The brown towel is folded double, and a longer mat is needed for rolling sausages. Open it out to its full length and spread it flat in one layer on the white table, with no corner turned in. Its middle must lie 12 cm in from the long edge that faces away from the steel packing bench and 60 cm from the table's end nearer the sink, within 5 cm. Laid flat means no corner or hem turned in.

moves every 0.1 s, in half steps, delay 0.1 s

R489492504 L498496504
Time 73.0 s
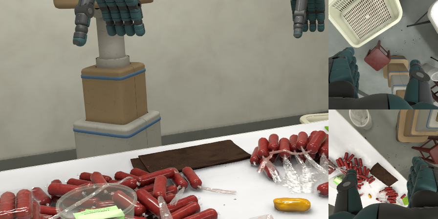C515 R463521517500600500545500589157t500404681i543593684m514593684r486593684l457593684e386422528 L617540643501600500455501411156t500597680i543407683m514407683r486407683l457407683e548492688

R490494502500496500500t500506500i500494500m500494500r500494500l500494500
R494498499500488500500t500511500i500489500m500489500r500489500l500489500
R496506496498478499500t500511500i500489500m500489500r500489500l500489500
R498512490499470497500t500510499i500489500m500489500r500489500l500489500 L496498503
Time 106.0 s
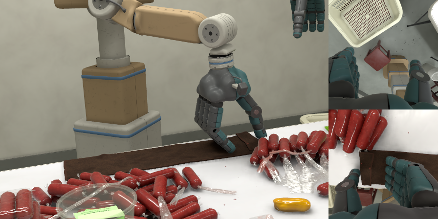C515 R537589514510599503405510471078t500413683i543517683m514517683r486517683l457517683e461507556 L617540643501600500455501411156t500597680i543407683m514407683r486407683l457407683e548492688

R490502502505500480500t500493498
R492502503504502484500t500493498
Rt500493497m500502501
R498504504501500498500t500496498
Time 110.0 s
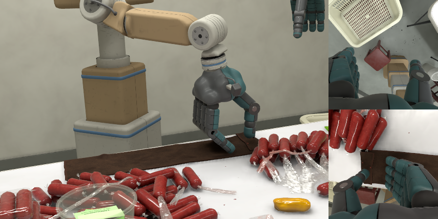C515 R537589513517598506406518472048t500444681i543518684m514518684r486518684l457518684e455509555 L617540643501600500455501411156t500597680i543407683m514407683r486407683l457407683e548492688

R498504504498500504500
R498504504498500504500
R498504504498500504500
R498504504498500504500
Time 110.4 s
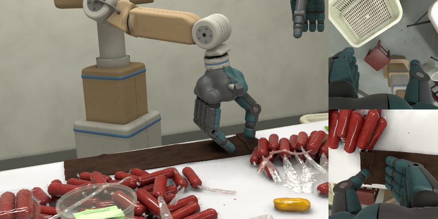C515 R537589513514599505405515471047t500445681i543518684m514518684r486518684l457517684e457508556 L617540643501600500455501411156t500597680i543407683m514407683r486407683l457407683e548492688

R498506504498500504500
R496506503499500506500
hold
R496506504498500504500
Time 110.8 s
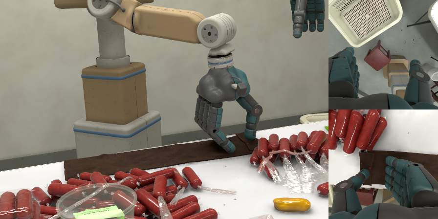C515 R537589513510599504405511471047t500445681i543517684m514517684r486517684l457517684e461507556 L617540644501600500455501411156t500597680i543407683m514407683r486407683l457407683e548492688

R496506504497500505500
hold
R496504504498500504500
hold
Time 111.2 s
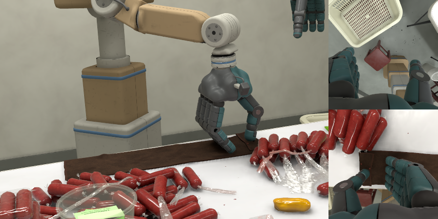C515 R538589513507600502404507471047t500445681i543517684m514517684r486517684l457517684e463506556 L617540643501600500455501411156t500597680i543407683m514407683r486407683l457407683e548492688

hold
R494504504500500500500
hold
hold
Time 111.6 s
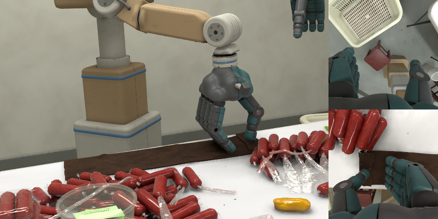C515 R538589513505600502404506471047t500445681i543517684m514517684r486517684l457517684e464505557 L617540643501600500455501411156t500597680i543407683m514407683r486407683l457407683e548492688

R496504504499500502500
R496506504500500504500
hold
hold
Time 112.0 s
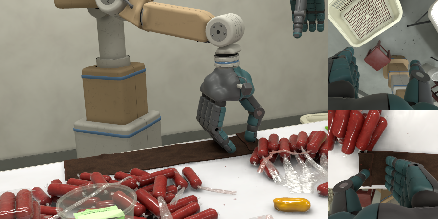C515 R538589513503600502404504471047t500445681i543517684m514517684r486517684l457517684e466504557 L617540644501600500455501411156t500597680i543407683m514407683r486407683l457407683e548492688

hold
R494504504500500500500t500486500
Rt500491502
Rt500497503
Rt500498503
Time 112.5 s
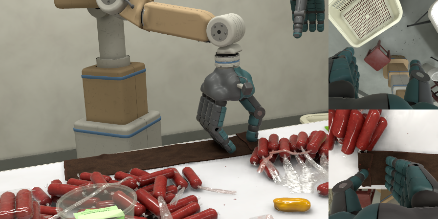C515 R538589513503600501404503471053t500439681i543517684m514517684r486517684l457517684e466504557 L617540643501600500455501411156t500597680i543407683m514407683r486407683l457407683e548492688

Rt500497503
Rt500495502
Rt500493502
Rt500491501
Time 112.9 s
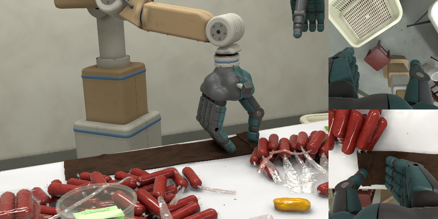C515 R538589513504600502404504471055t500437684i543517684m514517684r486517684l457517684e466504557 L617540643501600500455501411156t500597680i543407683m514407683r486407683l457407683e548492688

Rt500490500
Rt500489500
Rt500489500
Rt500489499
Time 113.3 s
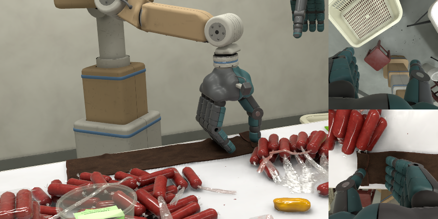C515 R538589513504600502404505471061t500430685i543518684m514518684r486518684l457518684e465505556 L617540643501600500455501411156t500597680i543407683m514407683r486407683l457407683e548492688

Rt500488499
Rt500488498
Rt500488498
Rt500488497
